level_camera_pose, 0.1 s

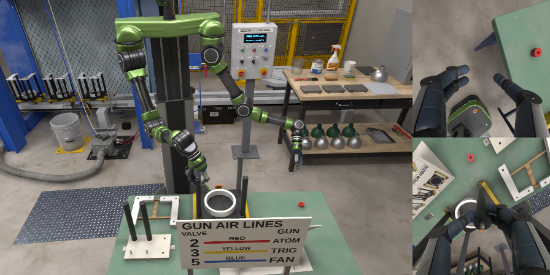R -53 928 988, -1 100 1, -88 -1 48, 17, tips 0 -18 145, 12 15 146, -12 18 146. L 545 1116 1329, 16 94 -29, -42 -20 -88, 43, tips 0 31 145, 12 -30 146, -12 -30 146. Base. Camera 1221, -1 56 83, 100 2 0
R487732497499600501412499548017t500500500i500500500m500500500 L636779582516594471458480412043t500500500i500500500m500500500 B500500500

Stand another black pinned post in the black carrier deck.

Rt500499500i500501500m500501500 L636779582516594471458480412044
